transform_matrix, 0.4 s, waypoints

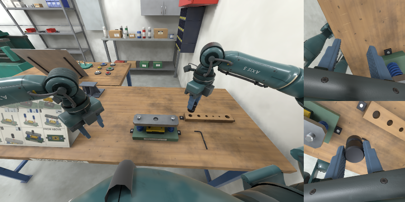R 390 -266 169, 0 0 -100, 43 -90 0, 31. L 376 150 133, 0 0 -100, 69 -73 0, 47. Base. Head -13 41. Camera 112 -18 476, 73 -16 -66, -22 -98 0
right matrix: 0.902 0.431 0.001 0.390 0.431 -0.902 0.000 -0.266 0.001 0.000 -1.000 0.169; gripper: 0.031
left matrix: 0.727 0.687 0.000 0.376 0.687 -0.727 0.003 0.150 0.002 -0.002 -1.000 0.133; gripper: 0.047
base: 0.000 0.000 0.000
head: -0.219 0.721

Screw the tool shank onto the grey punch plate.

right matrix: 0.635 0.773 -0.002 0.393 0.773 -0.635 0.001 -0.142 -0.001 -0.002 -1.000 0.181; gripper: 0.022
left matrix: 0.727 0.687 0.000 0.376 0.687 -0.727 0.002 0.150 0.002 -0.001 -1.000 0.133
head: -0.218 0.721
